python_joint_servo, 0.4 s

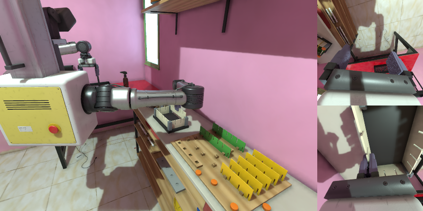R joints 57 90 -65 99 89 -83 -17, 395 -589 95, -1 0 -100, -44 90 0, 2. L joints 113 19 -86 99 113 -97 82, 449 12 336, 0 0 -100, 0 100 0, 94. Torso joints 218. Base. Camera -563 -456 557, 91 0 -41, 0 -100 -1
right.servo_j([1.003, 1.566, -1.133, 1.724, 1.548, -1.448, -0.300])
right.gripper.move(0.002)
left.servo_j([1.965, 0.331, -1.509, 1.727, 1.971, -1.694, 1.432])
left.gripper.move(0.094)
torso.move(0.218)
base.move(0.000, 0.000, 0.000)

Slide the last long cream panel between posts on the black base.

right.servo_j([0.987, 1.562, -1.144, 1.719, 1.542, -1.421, -0.300])
right.gripper.move(0.000)
